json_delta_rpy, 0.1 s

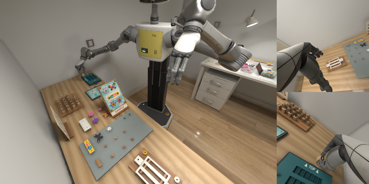R 411 -659 112, 0 0 -100, 95 -31 0, 4, tips 16 38 134, 17 66 135, 7 49 68, -11 46 61. L 592 355 474, 0 0 -100, -100 0 0, 104, tips 9 10 133, 25 -112 135, 7 -113 135, -11 -113 131. Base. Camera 1015 451 712, -65 -43 -63, -52 85 -4

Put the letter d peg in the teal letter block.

{"right": {"position": {"x": -22.8, "y": -4.5, "z": -0.6}, "grip": 0.00}}
